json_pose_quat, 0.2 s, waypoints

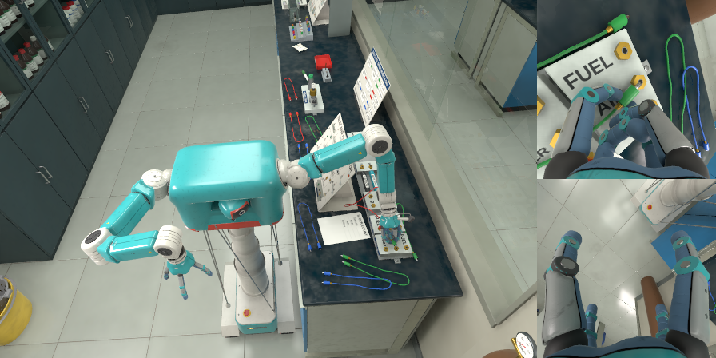R 401 -121 1186, 0 0 -100, 0 100 0, 126, tips 0 -73 123, 72 0 123, 0 72 123, -72 0 123. L 161 666 893, 55 10 -83, 78 28 55, 0, tips 0 -16 97, 16 0 121, 0 16 71, -7 0 121. Base. Camera 942 216 2226, -67 -4 -74, 4 100 -8
{"right": {"position": [0.401, -0.121, 1.186], "rotation": [0.001, 0.000, -1.000, 0.000], "gripper": 0.126, "thumb": [0.000, -0.073, 0.123], "index": [0.072, 0.000, 0.123], "middle": [0.000, 0.072, 0.123], "ring": [-0.072, 0.000, 0.123]}, "left": {"position": [0.161, 0.666, 0.893], "rotation": [0.200, 0.561, 0.775, 0.212], "gripper": 0.000, "thumb": [0.000, -0.016, 0.097], "index": [0.016, 0.000, 0.121], "middle": [0.000, 0.016, 0.071], "ring": [-0.007, 0.000, 0.121]}, "base": [0.000, 0.000, 0.000]}

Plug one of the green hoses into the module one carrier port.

{"right": {"position": [0.401, -0.120, 1.186]}, "left": {"position": [0.161, 0.667, 0.891], "rotation": [0.200, 0.560, 0.776, 0.210], "thumb": [0.000, -0.023, 0.085], "index": [0.012, 0.000, 0.123], "middle": [0.000, 0.018, 0.079], "ring": [0.000, 0.000, 0.117]}}
